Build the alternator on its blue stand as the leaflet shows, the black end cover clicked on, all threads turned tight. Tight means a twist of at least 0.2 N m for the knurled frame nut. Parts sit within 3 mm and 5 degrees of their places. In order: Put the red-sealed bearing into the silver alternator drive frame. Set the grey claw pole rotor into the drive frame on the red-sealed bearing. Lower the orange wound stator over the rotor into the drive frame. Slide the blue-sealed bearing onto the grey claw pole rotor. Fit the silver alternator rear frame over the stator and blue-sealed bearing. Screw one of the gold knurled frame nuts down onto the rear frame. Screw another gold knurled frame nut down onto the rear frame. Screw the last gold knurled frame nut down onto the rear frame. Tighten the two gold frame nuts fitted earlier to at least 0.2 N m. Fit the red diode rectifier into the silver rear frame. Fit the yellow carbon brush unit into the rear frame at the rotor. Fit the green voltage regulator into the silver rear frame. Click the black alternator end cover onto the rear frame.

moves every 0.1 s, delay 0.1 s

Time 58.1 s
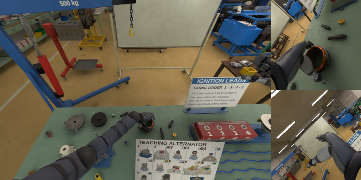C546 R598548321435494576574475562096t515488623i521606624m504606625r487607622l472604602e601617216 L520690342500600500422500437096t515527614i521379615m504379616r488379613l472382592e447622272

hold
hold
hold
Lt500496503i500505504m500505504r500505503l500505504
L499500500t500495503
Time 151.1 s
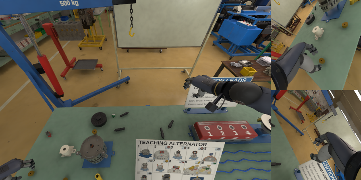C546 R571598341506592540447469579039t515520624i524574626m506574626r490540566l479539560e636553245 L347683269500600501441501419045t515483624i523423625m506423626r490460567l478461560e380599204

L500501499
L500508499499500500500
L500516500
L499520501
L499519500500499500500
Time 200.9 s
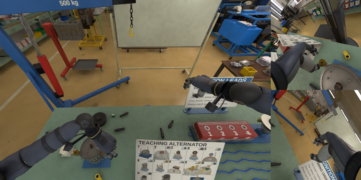C546 R571598341506592540447469579039t515520624i524574626m506574626r490540566l479539560e636553245 L463654286500600500417500556034t511476624i524426626m506426625r490460566l478461560e385607252

L502501493t507498500
L500501493t507501500
L499500493t506504501
L497500493t505507501
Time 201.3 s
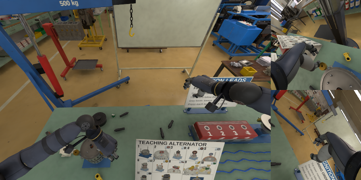C546 R571598341506592540447469579039t515520624i524574626m506574626r490540566l479539560e636553245 L465654283500600500417500556028t516469623i524426626m506426625r490460566l478461560e385607252

L496500494t504508502
L495501496t502510502
L494501497t501511502
L492502498t500512502
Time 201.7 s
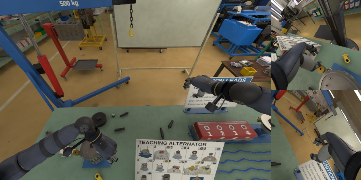C546 R571598341506592540447469579039t515520624i524574626m506574626r490540566l479539560e636553245 L464654281500600500417500556030t518472623i524426626m506426625r490460566l478461560e384607251

L491502500t500513501
L491502502t499514501
L491502504t498516501
L492501506t496517501
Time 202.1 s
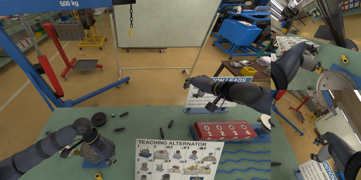C546 R571598341506592540447469579039t515520624i524574626m506574626r490540566l479539560e636553246 L462654280500600499417500556032t520473623i524426626m506426625r490460566l478461560e382605249

L493501508t493517501
L495501509t491515501
L497501509t489509500
L499500508t490503500
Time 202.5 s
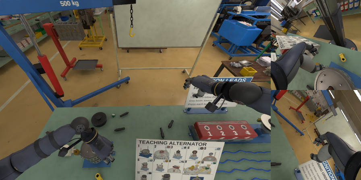C546 R571598341506592540447469579039t515520624i524574626m506574626r490540566l479539560e637553246 L460654281500600499417500556047t520488625i524426626m506426625r490460566l478461560e382604249

L501500506t493497500
L502500505t496494500
L502500504t499492500
L503500503t501491500
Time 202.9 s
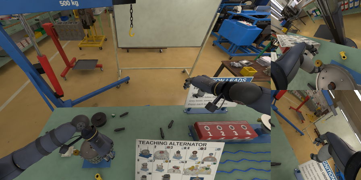C546 R571598341506592540447469579039t515520624i524574626m506574626r490540566l479539560e636553245 L460654284499600500417500556049t511491625i524426626m506426625r490460566l478461560e382605250

L504500503t502490499
L505500502t503490499
L506500500t504489499
L507500498t504489499
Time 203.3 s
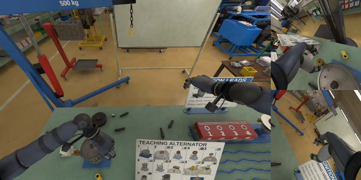C546 R571598341506592540447469579039t515520624i524574626m506574626r490540566l479539560e637553245 L461654285500600500417500556045t511486625i524426626m506426625r490460566l478461560e384605252

L506499497t504489499
L506499495t505488499
L505500494t506488499
L504500492t507489499
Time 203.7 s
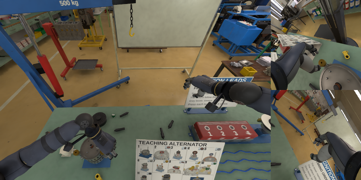C546 R571598341506592540447469579039t515520624i524574626m506574626r490540566l479539560e636553245 L463654285500600500417500556042t511483624i524426626m506426625r490460566l478461560e385607252

L502500491t508491499
L500500492t507496500
L499500492t508498500
L497500492t509501500
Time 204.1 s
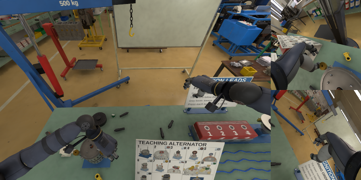C546 R571598341506592540447469579039t515520624i524574626m506574626r490540566l479539560e636553245 L465654284500600500417500556032t512473623i524426626m506426625r490460566l478461560e385607252

L495501493t508504501
L494501495t505507501
L494501497t502509502
L493501499t501511502
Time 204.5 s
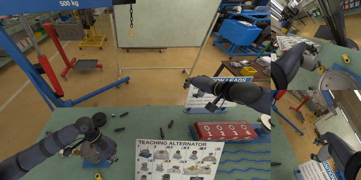C546 R571598341506592540447469579039t515520624i524574626m506574626r490540566l479539560e636553246 L464654281500600500417500556029t519470623i524426626m506426625r490460566l478461560e384606251

L492501500t499512502
L492502501t498514502
L492502503t496515502
L492502505t495516501
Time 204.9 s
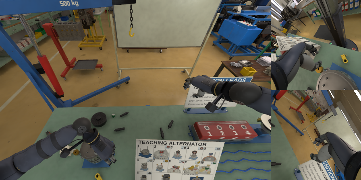C546 R571598341506592540447469579039t515520624i524574626m506574626r490540566l479539560e636553246 L462654280500600500417500556031t521473624i524426626m506426625r490460566l478461560e382605249

L493502507t493516501
L494501509t491516501
L496501510t489512500
L499500509t489507499
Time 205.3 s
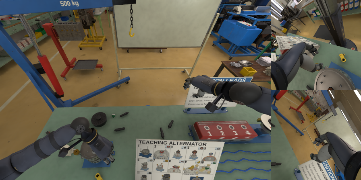C546 R571598341506592540447469579039t515520624i524574626m506574626r490540566l479539560e636553246 L460654281499600499417500556043t522484625i524426626m506426625r490460566l478461560e382604249

L501500507t490501499
L502500506t494496499
L498500506t498493500
L489500509t502491500
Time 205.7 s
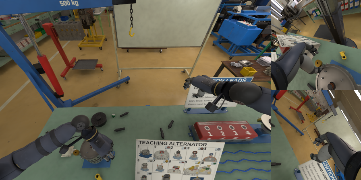C546 R571598341506592540447469579039t515520624i524574626m506574626r490540566l479539560e636553245 L460654284500600500417500556049t510491624i524426626m506426625r490460566l478461560e382604250

L486500509t504492500
Lt505494500
hold
hold
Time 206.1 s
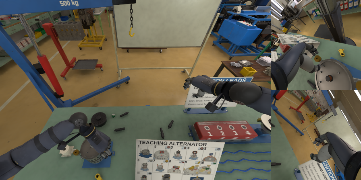C546 R571598341506592540447469579039t515520624i524574626m506574626r490540566l479539560e637553245 L456654287500600500417500556040t513482624i524426626m506426625r490460566l478461560e381603251

hold
hold
L507500495
L513500491
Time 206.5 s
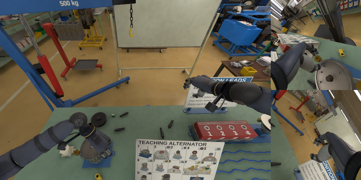C546 R571598341506592540447469579039t515520624i524574626m506574626r490540566l479539560e636553245 L456654287500600500417500556039t515480624i524426626m506426625r490460566l478461560e381603251

L512500494
L509500499
L507500501t501493500
L507500501t500490500
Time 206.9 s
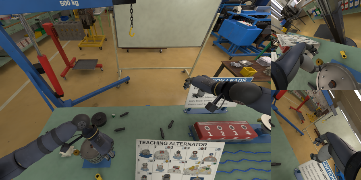C546 R571598341506592540447469579039t515520624i524574626m506574626r490540566l479539560e637553245 L460654285499600500417499556046t516488625i524426626m506426625r490460566l478461560e383605251

L508500500t500488499
L508500498t500486499
L507500496t500485498
L507500494t502484498
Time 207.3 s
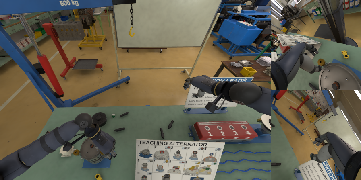C546 R571598341506592540447469579039t515520624i524574626m506574626r490540566l479539560e637553245 L462654286499600500417499556046t513487625i524426626m506426625r490460566l478461560e385606252

L506500493t505485498
L504499492
L501500492t508492499
L499500492t508496500
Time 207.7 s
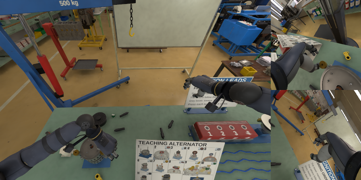C546 R571598341506592540447469579039t515520624i524574626m506574626r490540566l479539560e636553245 L464654284500600500417500556033t511474623i524426626m506426625r490460566l478461560e385607252

L498501493t507502501
L497501494t505505502
L496501496t503508502
L495501497t502510502
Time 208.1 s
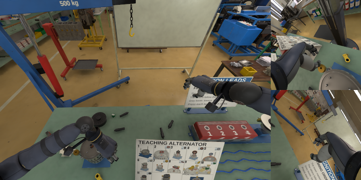C546 R571598341506592540447469579039t515520624i524574626m506574626r490540566l479539560e636553245 L465654282500600500417500556028t517469623i524426626m506426625r490460566l478461560e385607251

L493501498t501512502
L492501499t501513502
L491501500t500515502
L491501502t500517502
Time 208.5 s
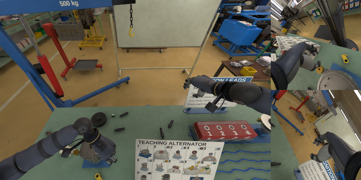C546 R570598341506592540447469579039t515520624i524574626m506574626r490540566l479539560e636553246 L463654280500600500417500556029t518471623i524426626m506426625r490460566l478461560e383606250

L491501505t499518501
L492502507t497519501
L494502508t494519501
L496501509t491516500
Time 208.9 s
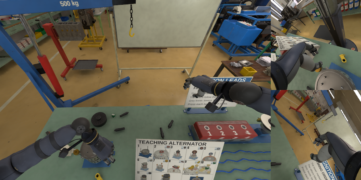C546 R571598341506592540447469579039t515520624i524574626m506574626r490540566l479539560e636553246 L461654281499600499417500556036t523477624i524426626m506426625r490460566l478461560e381604249

L498500509t490510500
L500500508t491501499
L501500505t495497500
L502500504t501490500
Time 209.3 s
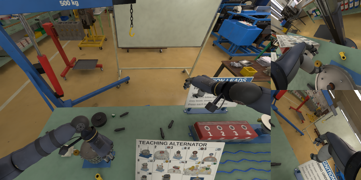C546 R571598341506592540447469579039t515520624i524574626m506574626r490540566l479539560e636553245 L460654283500600500417500556052t513493624i524426626m506426625r490460566l478461560e382604250

L502500504t504489500
L503500504t504488500
L505500502t502488499
L507499501t501488499
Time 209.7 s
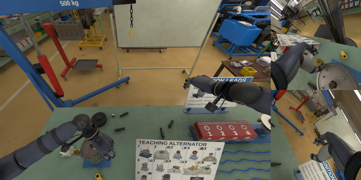C546 R571598341506592540447469579039t515520624i524574626m506574626r490540566l479539560e637553245 L460654285499600500417500556046t515488625i524426626m506426625r490460566l478461560e383605251

L508499499t500487499
L509500497t500485499
L508500495t500484498
L507500494t501483498
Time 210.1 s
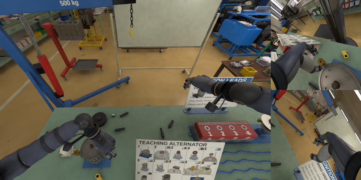C546 R571598341506592540447469579039t515520624i524574626m506574626r490540566l479539560e637553245 L462654286499600500417499556046t514487625i524426626m506426625r490460566l478461560e385606252

L506500492t504484498
L505499491t506486498e502504496
L502499491t508489498e501503495
L500500491t508494499
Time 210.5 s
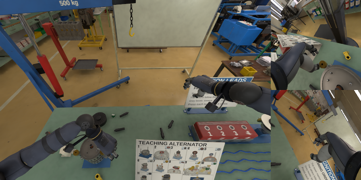C546 R571598341506592540447469579039t515520624i524574626m506574626r490540566l479539560e636553245 L464654284500600500417500556033t511474623i524426626m506426625r490460566l478461560e385607252

L498501493t504502501
L498501495t502506502
L498501498t501508502
Lt501510502
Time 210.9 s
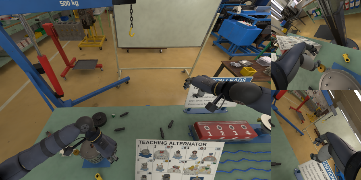C546 R571598341506592540447469579039t515520624i524574626m506574626r490540566l479539560e636553245 L465654282500600500417500556027t517469623i524426626m506426625r490460566l478461560e385607251

Lt500512502
Lt500514502
Lt500515502
L496501500t500516501
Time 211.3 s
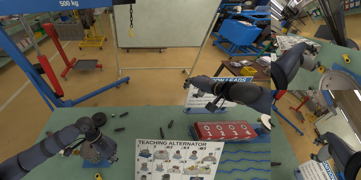C546 R570598341506592540447469579039t515520624i524574626m506574626r490540566l479539560e636553246 L464654281500600500417500556030t517471623i524426626m506426625r490460566l478461560e384607251

L494501499t499517501
L492501499t500518501
L490501500t501519501
L489501501t502520502
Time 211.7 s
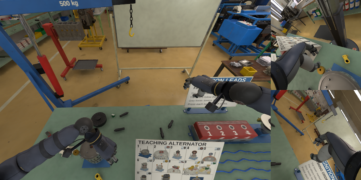C546 R570598341505592540447469579039t515520624i524574626m506574626r490540566l479539560e635553245 L464654280500600500417500556032t514473623i524426626m506426625r490460566l478461560e383607250

L488502503t503522502
L488502505t503524502
L489503507t502525501
L490503509t499526501
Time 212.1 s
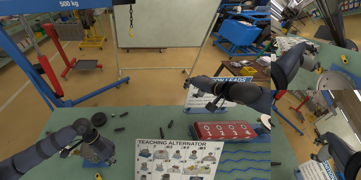C546 R570598341505592540447469579039t515520624i524574626m506574626r490540566l479539560e636553246 L462654280500600499417500556032t517473624i524426626m506426625r490460566l478461560e382605249

L491503511t497527500
L494502512t492523499
L499500508t494503499
L501499505t498487501
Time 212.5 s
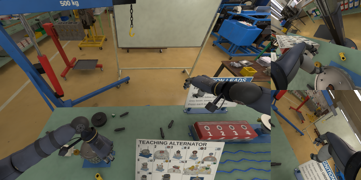C546 R571598341506592540447469579039t515520624i524574626m506574626r490540566l479539560e637553245 L460654282500600500417500556057t517498624i524426626m506426625r490460566l478461560e382604249

L502500505t499484501
L502500504t500486500
L503500503t500489499
L505500502t499488499
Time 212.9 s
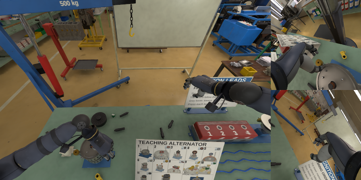C546 R571598341506592540447469579039t515520624i524574626m506574626r490540566l479539560e636553246 L460654285499600500417499556047t516489625i524426626m506426625r490460566l478461560e383605251

L507500502t499488499
L509499500t498487499
L510499498t498486498
L509499497t498484498
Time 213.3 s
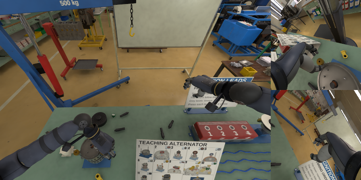C546 R571598341506592540447469579039t515520624i524574626m506574626r490540566l479539560e637553245 L461655286499600500417499556046t516488625i524426626m506426625r490460566l478461560e385606252

L509499495t498482498
L509499493t499480497
L509499492t501478497
L506499491t506482497
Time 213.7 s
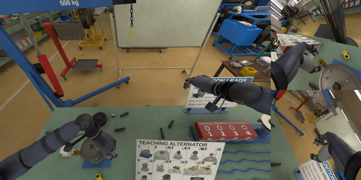C546 R571598341506592540447469579039t515520624i524574626m506574626r490540566l479539560e637553245 L463655285499600500417499556046t512487625i524426626m506426625r490460566l478461560e386607252

L502500492t505494499
L498500494t502507502
L497500495t500512503
L497501496t500513502
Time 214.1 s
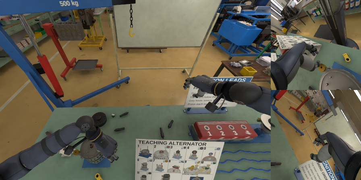C546 R571598341506592540447469579039t515520624i524574626m506574626r490540566l479539560e636553246 L465654283500600500417500556027t515468622i524426626m506426625r490460566l478461560e385607251

L495501496t502514502
L493501497t503514502
L490501498t505515502
L489502500t506516502
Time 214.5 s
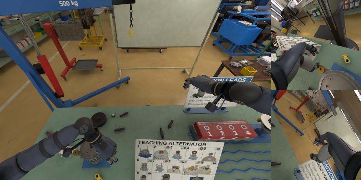C546 R570598341505592540447469579039t515520624i524574626m506574626r490540566l479539560e635553245 L464654281500600500417500556031t511472623i524426626m506426625r490460566l478461560e383607250

L489503501t507518502
L489503503t508521502
L488503505t508523502
L487504506t509525502
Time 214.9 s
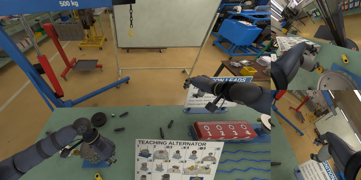C546 R570598341505592540447469579039t515520624i524574626m506574626r490540566l479539560e635553246 L462654280500600500418500557029t512471623i524426626m506426625r490460566l478461560e382605249

L487504508t508528502
L488504509t508531502
L489504511t505534502
L491504513t501536502
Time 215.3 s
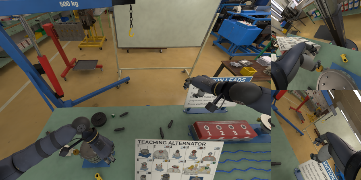C546 R570598341505592540447469579039t515520624i524574626m506574626r490540566l479539560e635554246 L461654281500600499418501557028t520469622i524426626m506426625r490460566l478461560e381605250

L495503514t497531500
L496501510t492495500
L488500511t490490500
L487500509t489489499
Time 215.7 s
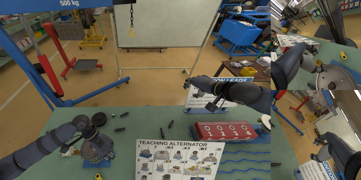C546 R571598341506592540447469579039t515520624i524574626m506574626r490540566l479539560e637553245 L460654284500600499417500556053t525494625i524426626m506426625r490460566l478461560e383605250

Lt496491499
L497501501t499493500
hold
Lt500499500
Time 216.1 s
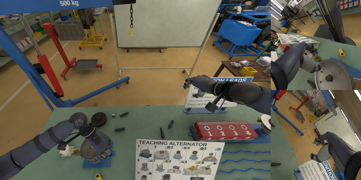C546 R571598341506592540447469579039t515520624i524574626m506574626r490540566l479539560e637553245 L456655287500600500417500556041t515482624i524426626m506426625r490460566l478461560e382603250

L501499500500491500500t500498500
L501499500500478500500
L500500499500469500500t500499500
L499500499501468500500
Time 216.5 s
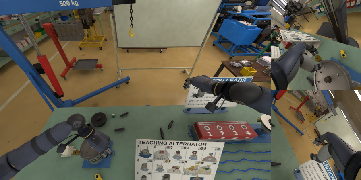C546 R571598341506592540447469579039t515520624i524574626m506574626r490540566l479539560e636553245 L456654287499600499410500543039t515480625i524426626m506426625r490460566l478461560e379602247

L500500499501477500500
hold
L501500501
L500500501500500500500
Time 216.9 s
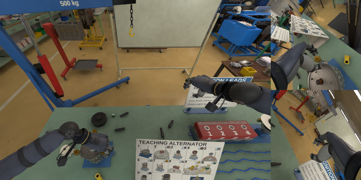C546 R571598341506592540447469579039t515520624i524574626m506574626r490540566l479539560e636553246 L457654287499600500401499512038t515480625i524426626m506426625r490460566l478461560e376600240

hold
Lt500498500i500503500m500501500
Lt500495500i500506500m500505500
L500500500t500495500i500506500
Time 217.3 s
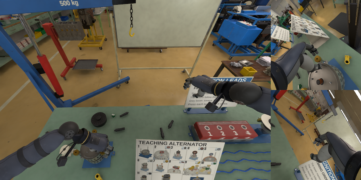C546 R571598341506592540447469579039t515520624i524574626m506574626r490540566l479539560e636553245 L456654287499600500401499512037t515479625i524427626m506426625r490460566l478461560e376600239

Lt500495500i500506500m500505500
Lt500495500i500506500m500505500
Lt500495500i500506500m500505500
Lt500500499i500507500m500505500
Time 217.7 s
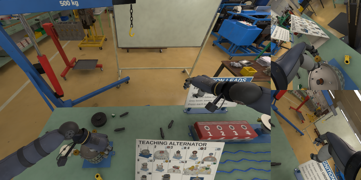C546 R571598341506592540447469579039t515520624i524574626m506574626r490540566l479539560e636553245 L456654287499600500401499512025t515474625i524435626m506433625r490460566l478461560e376600239

Li500502499m500505500
Lm500505500
Lt500499500i499503499m500501500
Lt501488498i499509498m500503498r500500499l501500499
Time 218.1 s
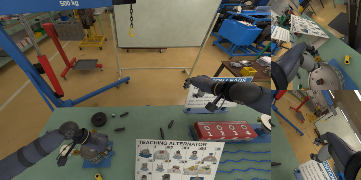C546 R571598341506592540447469579039t515520624i524574626m506574626r490540566l479539560e636553245 L456654287500600500401500512022t515475624i524437626m506438626r490460566l478461560e376600240

Lt502481495i498512497m500507496r500500497l501500497
Lt502481495
L499500500500509500500t501482495i498512496m500508497r500500497l501500497
L500500500500520500500i498513496r500500497l501500498
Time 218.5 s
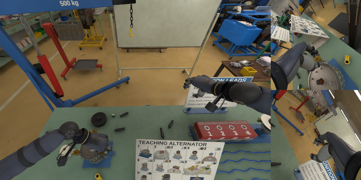C546 R571598341506592540447469579039t515520624i524574626m506574626r490540566l479539560e636553245 L456654287500600500401500512019t515472624i524438626m506439625r490460563l479461557e376600240

L500500500500528500500t501480494i498514496m499509497l500500498
L499500499500530500500t499477493i497515495m499509496r500500497l500500498
L499500499499530500500t498475491i497517494l500500498
L498500498499530500500i496518493r500499497l500499498
